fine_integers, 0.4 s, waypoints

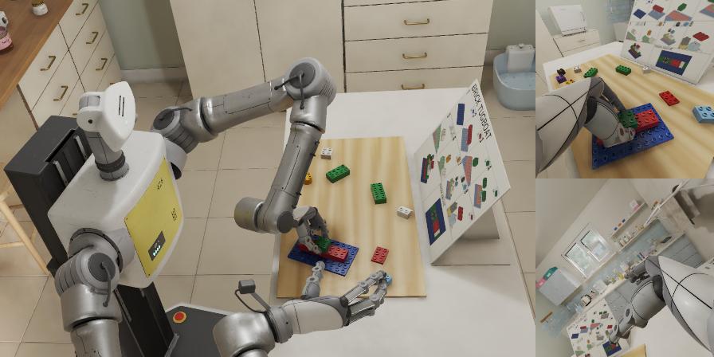R 635 -178 342, 23 96 -14, 97 -21 15, 104, tips 9 -10 133, 25 112 135, 7 113 135, -11 113 131. L 498 120 50, 46 -7 -88, -18 -98 -1, 17, tips 15 -28 134, 16 -73 135, 7 -48 68, -11 -47 60. Camera 791 -843 1216, -29 68 -68, 95 29 -11
63494,-17839,34167,-14303,-13060,-14013,10370,876,-996,13307,2489,11225,13492,652,11269,13534,-1137,11309,13134,49780,12023,4990,30064,-2786,7530,1659,1487,-2805,13398,1598,-7332,13546,714,-4836,6803,-1084,-4702,6011

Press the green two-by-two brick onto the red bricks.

63431,-17874,34190,-14297,-13084,-14028,10370,877,-993,13308,2491,11221,13493,654,11266,13535,-1140,11305,13136,49720,12041,6499,30081,-2820,7625,2455,1330,-2138,13364,1597,-8006,13529,714,-4786,7153,-1084,-4602,6311
